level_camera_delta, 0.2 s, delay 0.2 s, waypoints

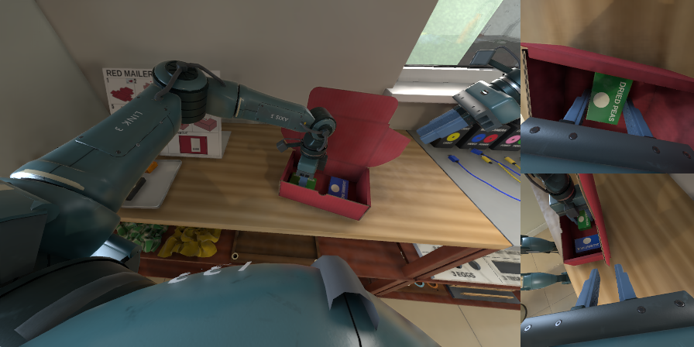R 402 236 361, -52 84 17, 37 4 93, 26. L 142 423 376, 0 100 1, 38 -1 92, 51. Base. Head 21 46. Camera 444, 0 72 70, 100 0 0

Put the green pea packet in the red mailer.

R500499500500502500500 L500499500500500500513 B500500500
